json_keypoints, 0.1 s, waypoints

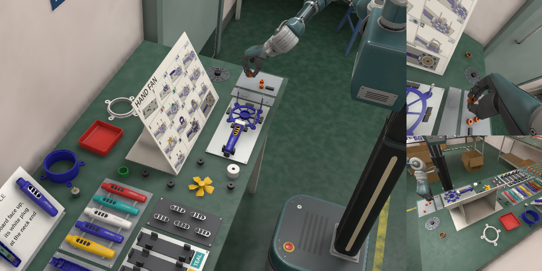R 451 -184 850, 0 0 -100, 94 -35 0, 7, tips 15 34 124, 25 56 126, 6 57 125, -10 41 59, -21 40 53. Base. Camera 195 1232 1963, 20 -67 -72, -94 -34 5
{"arm": {"points": [451.2, -184.2, 969.9, 438.5, -179.3, 849.9, 464.1, -188.8, 850.0], "thumb": [15.0, 34.0, 124.2], "index": [24.5, 55.8, 126.0], "middle": [6.5, 56.8, 125.4], "ring": [-10.1, 41.2, 58.6], "little": [-21.4, 40.3, 53.3]}, "base": [0.0, 0.0, 0.000]}

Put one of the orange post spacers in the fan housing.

{"arm": {"points": [459.0, -137.2, 991.4, 449.7, -133.5, 871.4, 468.4, -140.5, 871.4], "thumb": [15.6, 40.9, 122.5], "index": [23.3, 51.2, 124.5], "middle": [6.2, 54.6, 124.1], "ring": [-9.5, 40.8, 58.9], "little": [-21.0, 40.3, 53.3]}}
